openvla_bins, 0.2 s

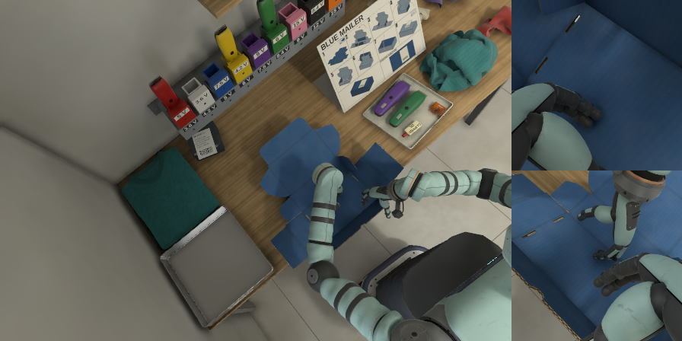R 385 121 1134, 17 67 72, -69 -45 57, 73, tips 12 -4 105, 18 82 105, 4 81 106. L 251 107 1246, -27 61 75, -78 32 -54, 65, tips 13 0 104, 18 -77 106, 3 -78 105. Base. Camera 1268, -19 -34 -92

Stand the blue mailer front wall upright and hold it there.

124 140 148 132 135 118 246 128 127 128 128 129 128 128 129 128 128 128 128 128 128 128 245 128 128 128 128 128 128 128 128 128 128 128 128
